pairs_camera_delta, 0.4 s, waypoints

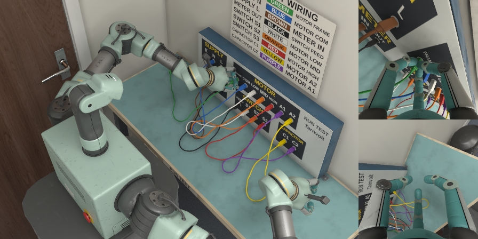R 383 229 1403, 56 23 79, -62 76 21, 29, tips 0 -23 146, 20 12 146, -20 11 146. L 202 -148 1756, 66 -2 75, 42 -82 -39, 2, tips 0 4 141, 11 -4 145, -11 -4 144. Base. Camera 1411, -3 -67 -75

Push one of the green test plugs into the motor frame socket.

R: position x=+1 y=+0 z=+1 rotation rx=-0.1 ry=-0.1 rz=+0.0 grip=-1 thumb thumb_x=+0 thumb_y=+0 thumb_z=+0 index index_x=+0 index_y=+0 index_z=+0 middle middle_x=+1 middle_y=+0 middle_z=+0 | L: position x=+2 y=-1 z=+2 rotation rx=+0.3 ry=+0.1 rz=-0.2 grip=-2 thumb thumb_x=+0 thumb_y=-5 thumb_z=-3 index index_x=-10 index_y=+6 index_z=-5 middle middle_x=+10 middle_y=+6 middle_z=-5 | base forward=+0 left=+0 turn_left=+0.0
